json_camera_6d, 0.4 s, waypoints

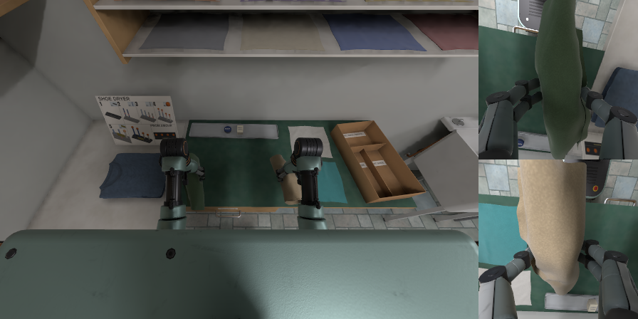R 221 80 722, -1 50 87, -99 10 -7, 56, tips 0 -43 145, 12 30 147, -12 31 147. L -209 82 721, 0 50 87, -99 11 -6, 58, tips 0 42 145, 12 -34 147, -12 -31 147. Base. Head 0 60. Camera 860, 0 -49 -87
{"right": {"position": [0.221, 0.080, 0.722], "rotation": [0.119, 0.861, -0.494, -0.993, 0.099, -0.066], "gripper": 0.056, "thumb": [0.000, -0.043, 0.145], "index": [0.012, 0.030, 0.147], "middle": [-0.012, 0.031, 0.147]}, "left": {"position": [-0.209, 0.082, 0.721], "rotation": [0.126, 0.859, -0.496, -0.992, 0.109, -0.064], "gripper": 0.058, "thumb": [0.000, 0.042, 0.145], "index": [0.012, -0.034, 0.147], "middle": [-0.012, -0.031, 0.147]}, "base": [0.000, 0.000, 0.000], "head": [0.000, 1.052]}

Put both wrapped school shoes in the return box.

{"right": {"position": [0.220, 0.080, 0.722], "rotation": [0.119, 0.861, -0.494, -0.993, 0.099, -0.066], "gripper": 0.041, "thumb": [0.000, -0.021, 0.141], "index": [0.012, 0.012, 0.142], "middle": [-0.012, 0.014, 0.143]}, "left": {"position": [-0.210, 0.081, 0.721], "rotation": [0.126, 0.859, -0.496, -0.992, 0.109, -0.064], "gripper": 0.044, "thumb": [0.000, 0.020, 0.141], "index": [0.012, -0.015, 0.143], "middle": [-0.012, -0.016, 0.143]}, "base": [0.005, -0.008, 0.000], "head": [-0.002, 1.052]}
